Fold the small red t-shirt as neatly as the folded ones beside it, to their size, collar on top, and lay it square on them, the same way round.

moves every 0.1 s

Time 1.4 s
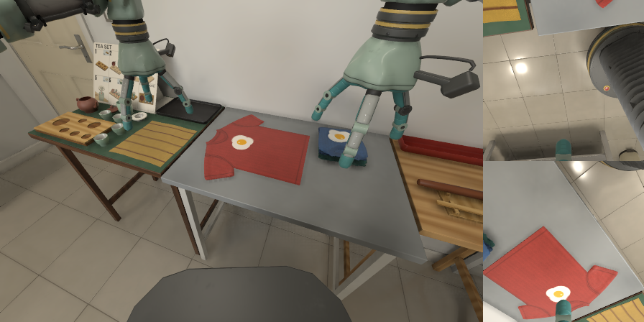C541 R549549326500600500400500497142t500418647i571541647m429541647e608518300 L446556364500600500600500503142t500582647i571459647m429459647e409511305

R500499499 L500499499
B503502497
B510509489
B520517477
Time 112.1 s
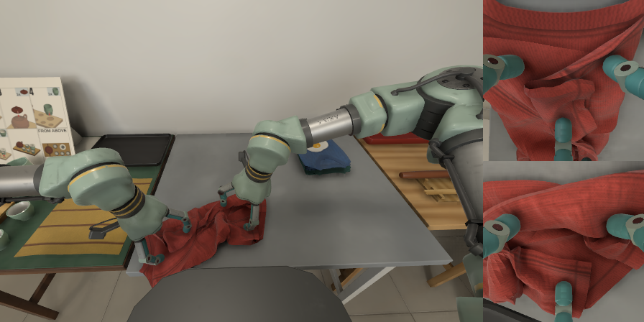C542 R503614327476597504595524480084t500450647i543525647m457525647e583533319 L458614307519598508422510561076t500546647i540477647m460477647e379555287

R500505499 L501504499
R500503499 L501503499
R501503499 L501503499
R501502499 L501502499
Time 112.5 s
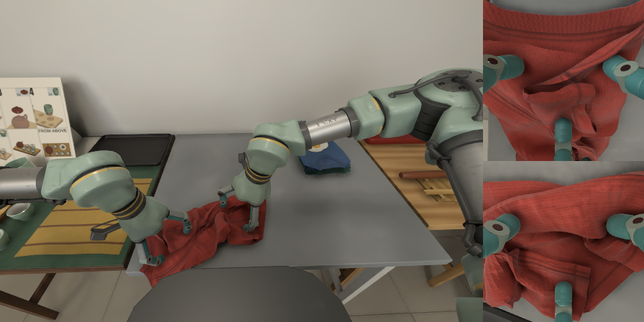C542 R503615328476597504595524480084t500450647i543525647m457525647e583534320 L458615307519598508422510561076t500546647i540477646m460477647e378556287

L501501499
Ri501501500
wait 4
Lt500501500
hold
hold
Li501500501
R502501499501499500500
R503501500501498500500i501502500
R504501500501496500500
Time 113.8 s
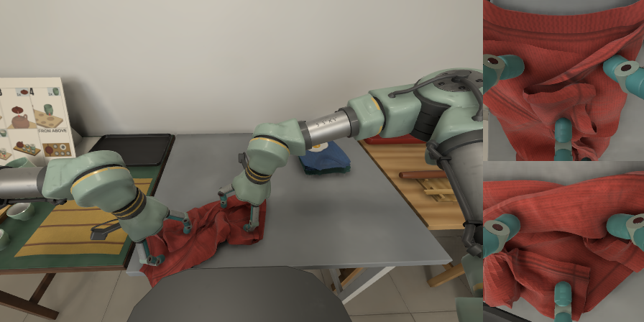C542 R503615328476597504595524481084t500450647i543525647m456524647e583534320 L458615307519598508422510561076t500546646i540477647m460477647e379556287

R505501500500495500500m500502500
R507501501500494500500
R508501501500494500500i502501500
R508501501500493500500m500503500
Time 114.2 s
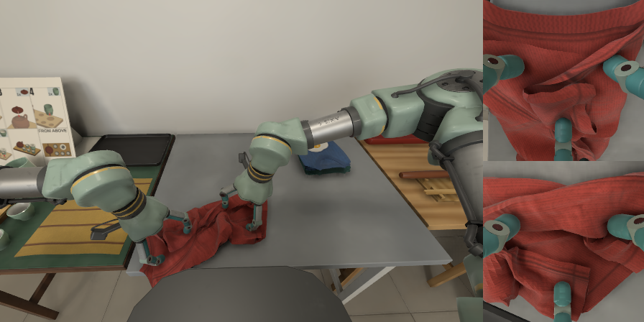C542 R505615328476597503596524486084t500450647i543525646m456524646e585534319 L458615307519598508422510561076t500546646i540477647m460477647e379556287

R508501500500492500500
R508501500500492500500
R509501501500492500500m500503501
R510501501500492501500
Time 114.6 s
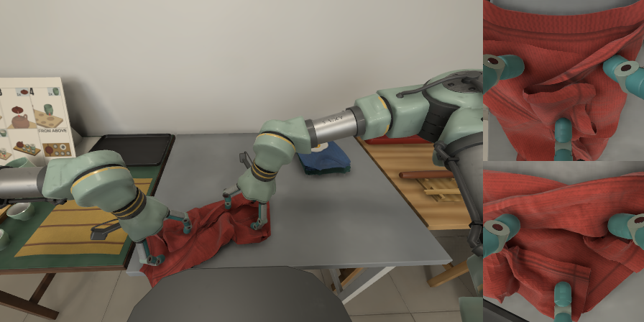C542 R507615328476597501597524494085t500450647i544525646m456524646e586534319 L458615307519598508422510561076t500546646i540477647m460477647e379556287

R510501501500491501500
R510501501500491500500
R510501501500491500500i500501500m500504500
R510501501501491500500
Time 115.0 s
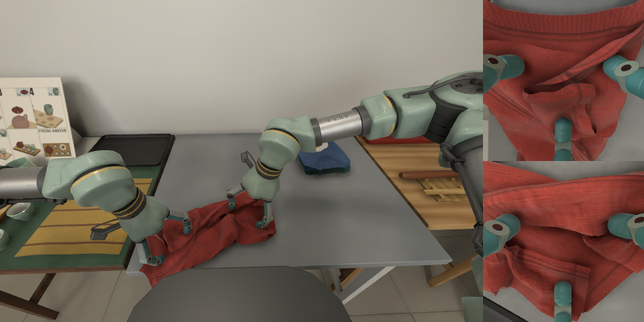C542 R509615329476597499597524503084t500450647i544525646m457524647e589534318 L458615307519598508422510561076t500547646i540477647m460477647e379556287

R511501501501490500500m500504500
R511501501501490500500i500501501
R511501501500491500500
R510501501500491500500
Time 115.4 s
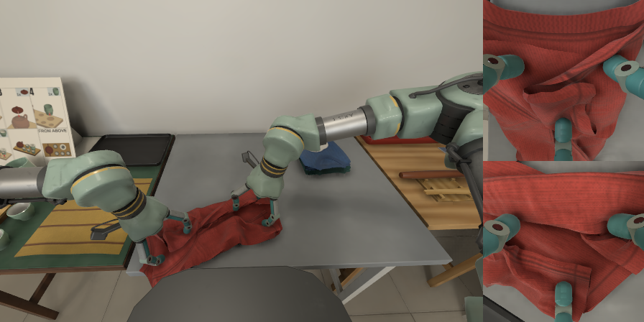C542 R512615329476597497596524512084t500450647i543525647m457525646e591534317 L458615307519598508422510561076t500547646i540477647m460477647e379556287

R510501501500491500500 Li502499500
R510501501500491500500i501501500
R509501501500492501500
R509501501500492501500
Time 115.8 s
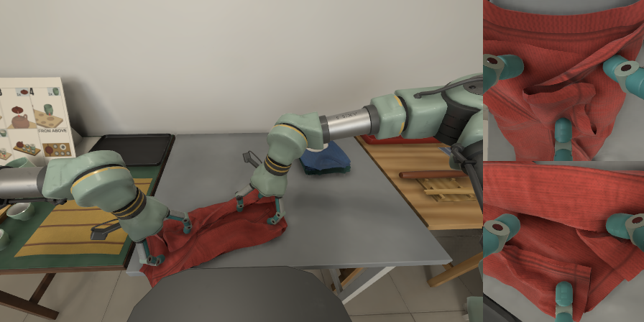C542 R515615330477597494595524521084t500450647i543524647m457526646e593535316 L458615307519598508422510561077t500546646i540477646m460477647e379556287

R509501501500493501500i501502500 Lt500501501
R508501501500493500500
R508502501500494500500m499502501
R507502501500494500500i501503500
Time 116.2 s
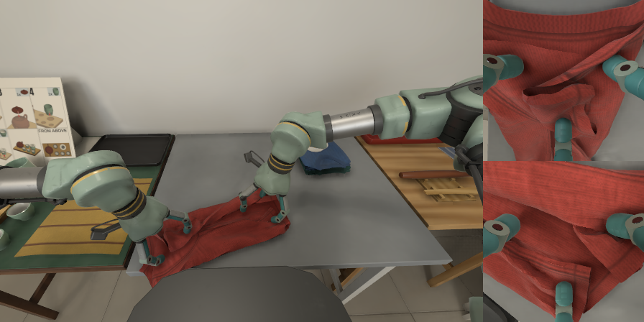C542 R517615330477597493593524528084t500450647i543524647m457525646e594535316 L458615307519598508422510561077t500546647i540477646m460477647e379556287

R507501500500495500500 Lt500501500
Li501499501
hold
Rm498505500
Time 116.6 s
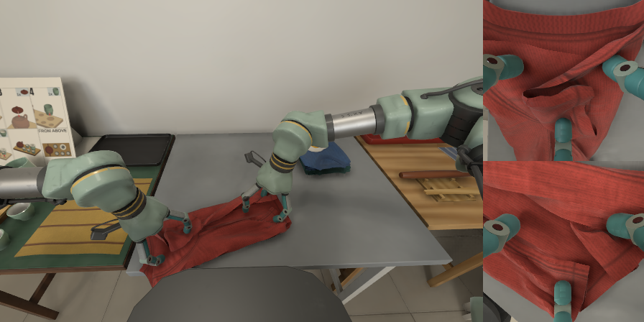C542 R518615331477597491592524532083t500450647i543524647m457524647e595535316 L458615307519598508422510561076t500546647i540477647m460477647e379556287

hold
Ri501503500
Rm498505500 Li501500500
Ri501504500
Lt500502499
R503501499501501500500 L500501502500502500500
R504502497501504500500 L499501506500504500500
R505502496500506500500 L498501511500507500500
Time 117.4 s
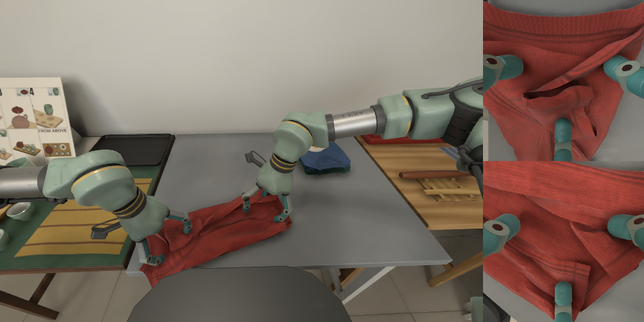C542 R518615331477597492592524531084t500450647i543526647m457525647e595535315 L458615307519598507423510563077t500547646i540476646m460477647e379556287

R505502495500508500500m498505500 L498501513500508500500
R505502495500509500500 L498501515500509500500t500501501
R504501494500509500500i501501499 L498501515500509500500
R504502494500509500500m496504500 L498501515501509500500i501502501
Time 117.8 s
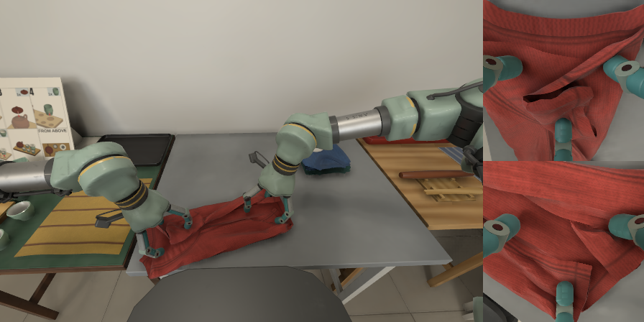C542 R519615330477597494594524523084t500450647i544526647m458526646e597535315 L457615312520598505428511569077t500546646i540475646m460477647e379555287

R504502493500509501500 L498501515501509500500
R504501494500509501500m496503500 L498501515501509500500i501503501
R504501494500509501500m495502501 L499501516500509500500
R503502494500509500500i500500501 L499501516500509500500
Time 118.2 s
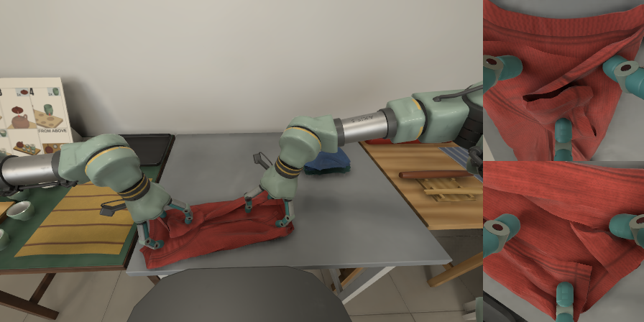C542 R520615328476597496596524514085t500450647i544526646m457526646e599535314 L456615316520598504435510575077t500546647i540475647m460477647e380554288

R502502494500509500500 L499501516500509500500
R502502494500509500500 L499501516501509500500i501503500
R502502493500510500500 L500501515501509500500i501504500
R502501493501510500500i499500501 L500501515501509500500
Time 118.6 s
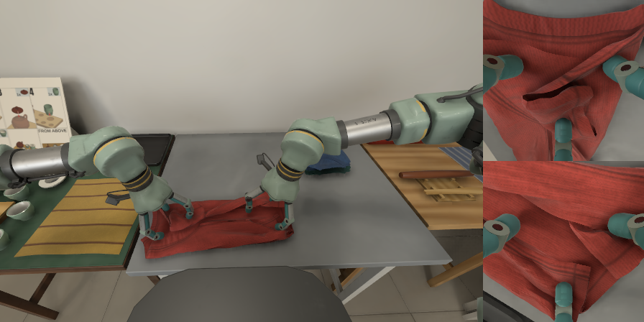C542 R521615327476597498597524505085t500450647i544525646m456526646e599535313 L456615321520598501442511581077t500546647i540476647m460477647e381554290

R502501493501509500500 L500501515501509500500
R501502493501509501500m497502501 L500501516501510500500
R501502494500509501500i500501500m497502501 L501501516501510500500i500502500
R501502493500509501500 L501501516500510500500
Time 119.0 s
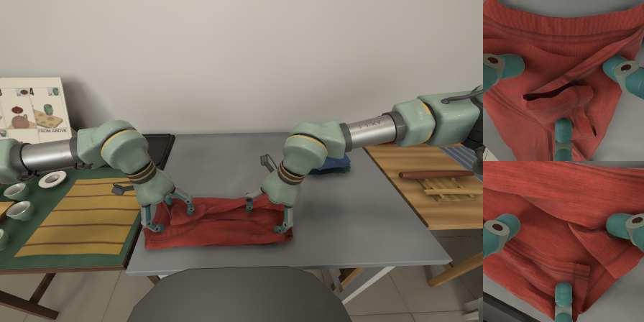C542 R521615326476597501597524496084t500450647i543525647m456525647e600535313 L456615326520598500451510586077t500546647i540477647m460477647e383553292

R501502494500509500500 L501501516500509500500
R500502493500509500500 L501501516500509499500
R500502493500509500500 L502501516501509499500
R499501493500509500500 L502501515501509499500i501501500
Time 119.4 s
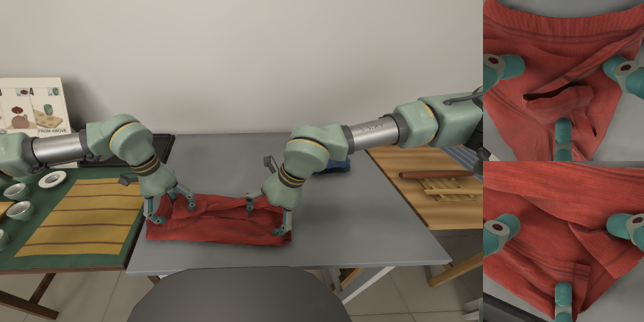C542 R521615324476597503596524486084t500450647i543525647m456525647e601535313 L456615331520598498459511591076t500546647i540478647m460477647e385553295

R499502493500510500500i500502499 L502501515501509500500
R499502494501509500500 L502501515500509500500
R499502493501509500500 L502501515500509500500
R498501494501509500500m497502500 L503501515500509500500
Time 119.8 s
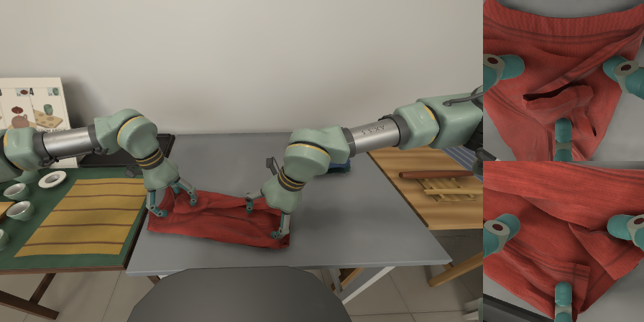C542 R521615323477597505594524477084t500450647i543526646m456525647e600535313 L457615335520598496468511594077t500546647i540477646m460477647e388552297

R498502493500509500500 L503501515500509500500
R498501494500509500500 L503501515501509500500
R498501494500509501500 L503501515501509500500
R497501494501509501500i501500501 L504501515501510500500
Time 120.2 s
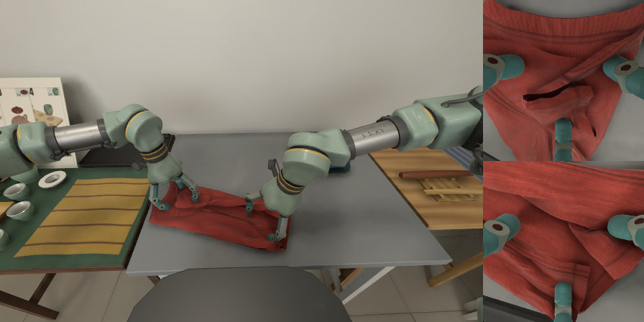C542 R520615321477597507592524468085t500450647i543526646m456525646e600535313 L458615340519598494477510597077t500546647i540477646m460477647e391551300

R497501494501509500500 L504501515500510500500i501501501
R498502495501508500500 L504501512500508500500
L502501508
Rm498502501
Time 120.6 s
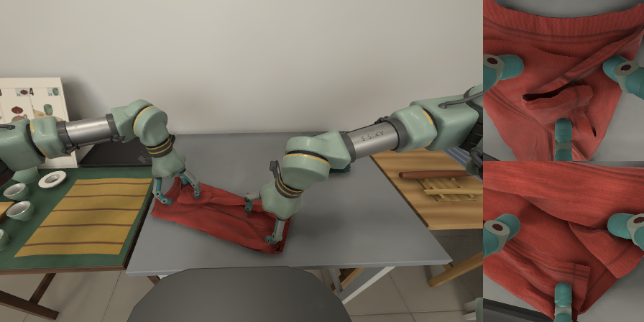C542 R519615320478597509589524461085t500450647i544525647m456525646e599536314 L459615344519598492485510598077t500546647i540476647m460477647e395551303

hold
hold
Ri500501500 Lt500502500
R499502498500502500500 L501502503500502499500
R498501496500505500500 L502502507500505499500
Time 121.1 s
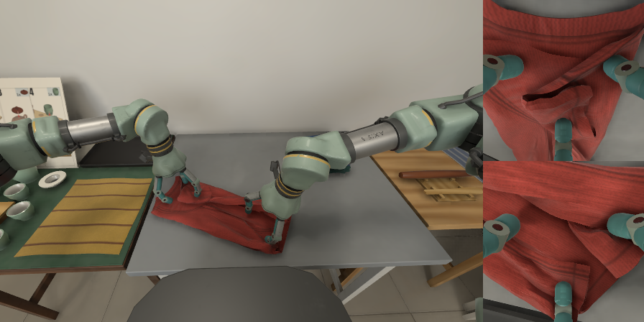C542 R519615320478597510588524459084t500450647i544525647m456525647e599536314 L459615345519598492486510598077t500547647i540476647m460477647e395550303

R497502495500507500500 L504501512500508500500i501502500
R496502494501509500500 L505501514500509500500
R495501494501510500500 L506501515501510500500
R495501494501510500500m498503500 L506501515501510500500
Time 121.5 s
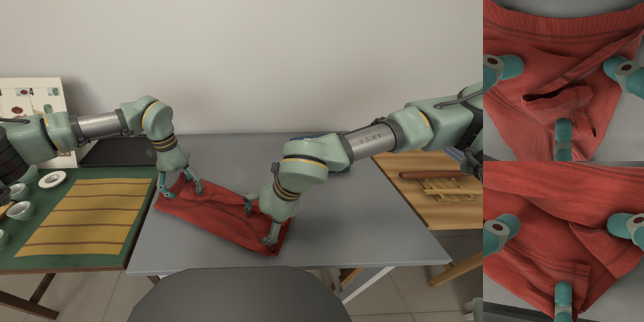C542 R518615319479597512584524452084t500450647i544525647m457525647e597536314 L460615349518598490495511599077t500547646i540476647m460477647e399550306

R494502495500510500500 L506501515501510500500i501502500
R494502495500510500500 L506501516500510500500
R494501495500510500500 L506501515500510499500
R494501495501510500500 L507501515500510499500t500501501
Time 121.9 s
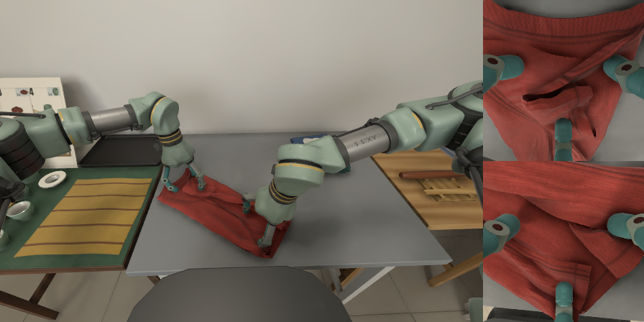C542 R516615318480597513579524443084t500450647i544525647m457526646e595537316 L462615353517598489505511599077t500547646i540477647m460477647e404549309

R494501495501510500500 L507501515500510499500
R494501495501510500500m497502501 L507502515500510500500
R494502496500510500500i499501500 L508502514500510500500
R493501496500510500500 L508501514500510500500t500502500
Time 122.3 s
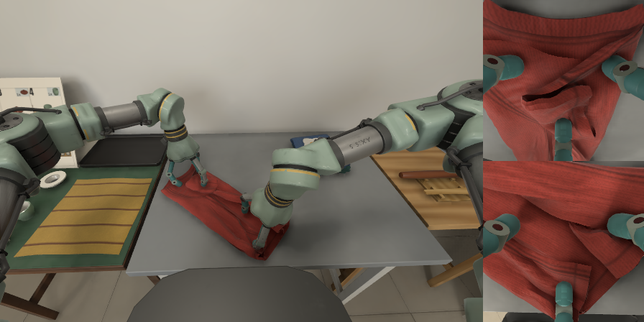C542 R515615317482597516572524435084t500450647i544525647m457526647e592537317 L464615358516598487516511598076t500546647i540477646m460477647e409549312

R493502496500510500500i499501499 L508501514500510500500
R492501496501510500500m497501500 L508501514500510500500t500503500
R492501496501510500500m497501500 L509501513501510500500
R492501495501510500500 L509501511501510500500
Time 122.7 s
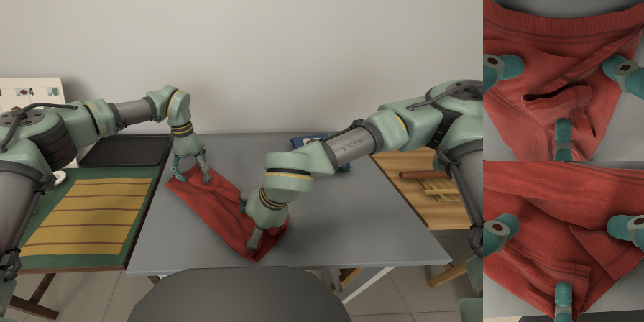C542 R512615316483597517565524428084t500450647i543525646m456525646e588538318 L467615362514598485526511596076t500546647i540477646m460477647e416548314

R492501493500510500500i501500500 L509501509500510500500
R492501492500510500500 L509501508500510500500
R492501491500510499500i501500501 L509501507500510500500
R492501492501510499500 L510501506500510500500t500502500
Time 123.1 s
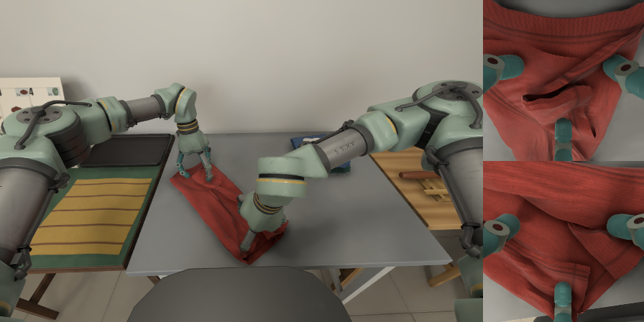C542 R510615315485597519557524422084t500450647i543525646m456525646e584538320 L469615365512598484535510593077t500547647i540477646m460477647e421548316

R492501492501509499500i501501501 L510501505500510499500
R491501492501510500500 L511501505500511499500
R491502492500510500500 L511501505500511499500
R491501492500510500500m498503501 L511501505500511500500
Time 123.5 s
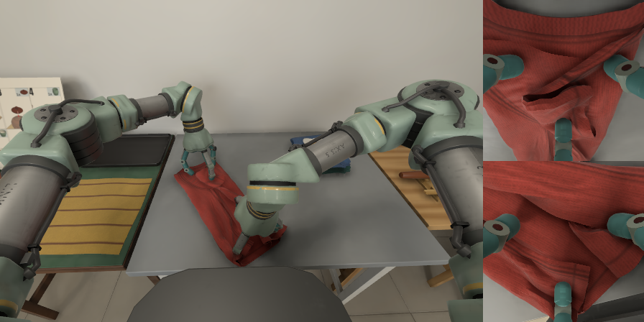C542 R508615313487597521549524416084t500450647i544525647m456524646e579539321 L472615367511598483545510589077t500547647i540477646m460477647e427548318

R491501493500510500500 L511501505500510500500
R491501493500510500500i500501500 L511501504500510500500
R490502493500510500500 L511501504500510500500
R490502493500510499500 L511501504500510500500
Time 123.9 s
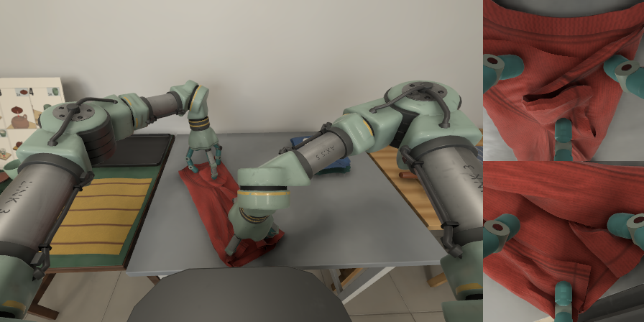C542 R505615311489597521540524412084t500450647i544525647m457525647e575540322 L475615369509598482554511584077t500547647i540477646m460477647e433548319

R490501494501510499500 L511501503500510500500t500501500
R490501494501510499500i499501500 L511501503500510500500
R490501495501510500500m496503501 L511501502500510500500
R490501495501510500500m496503500 L511501503500510499500
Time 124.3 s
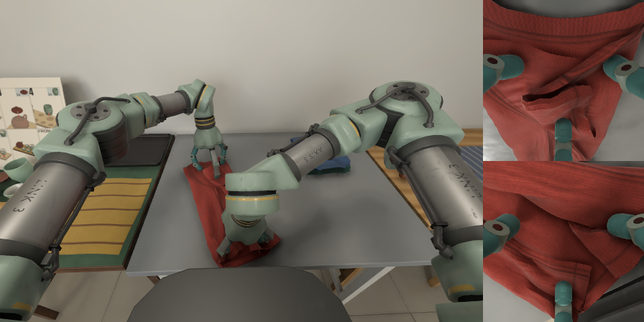C542 R502615310492597523531524408084t500450647i543525647m457525647e569540323 L479615370507598481562511578077t500547646i540477646m460477647e439548320

R490501495500510500500m496504500 L512501502500510499500
R490501495500510499500 L512501502500510499500i501501501
R489501495500510499500m496503500 L512502501500511500500
R489501496500510499500i500501500 L512501501500511500500
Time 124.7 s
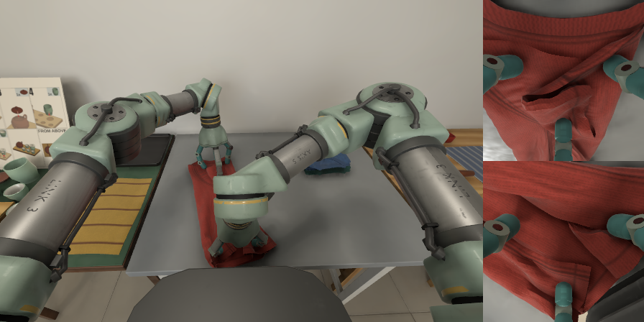C542 R499615309495597523521524405084t500450647i543525647m456525646e564541324 L482615371505598481570510571077t500547646i540476647m460477647e445548321

R489501496501510500500 L512501500500511500500
R490501496501510500500 L512501500500510500500
R490501497500509500500 L513501500500510500500
R489501497500509500500 L513501500500510499500
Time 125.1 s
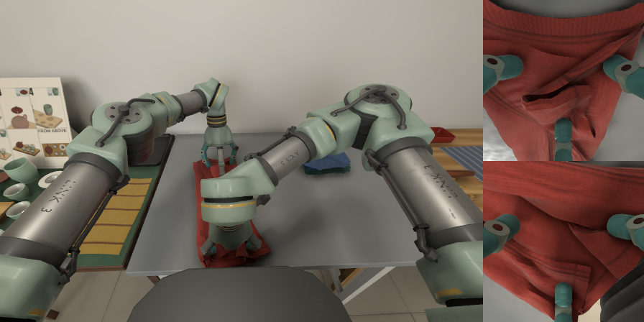C542 R496615308496597524511524404085t500450647i543525647m456525646e559542324 L486615372503598480577511563077t500547646i540476647m460477647e451549321

R489501497500510499500m498503501 L513502499500510499500i501503500
R489501497500510499500 L512501499500510499500
R491501498500508499500i501501500 L510501498500508500500
Rm497502501 L506501498500506500500
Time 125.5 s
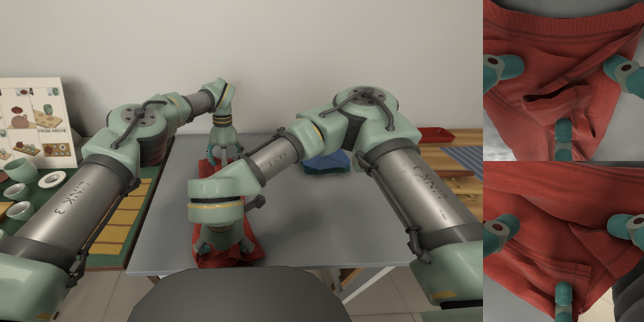C542 R493615307499597524502524403084t500450647i543525647m457525647e554542324 L489615372501598480583510556077t500547646i540477647m460477647e457550321

hold
Li501502500
Rm497503500
hold
Ri501500500
hold
R500496498 L500495497
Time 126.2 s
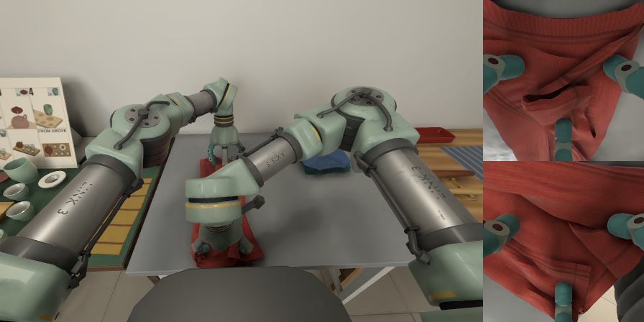C542 R493615307499597524501524403084t500450647i544525647m457525646e554543324 L489615372501598480584510554077t500547646i540477647m460477647e458550321

R500490498 L500489497t500501501i502502500
R500484498 L500484497
R500480499501500500500i500501500m498502500 L500480497i501500500
R500480499i499500500m501499500 L500480497t500499500i499498500
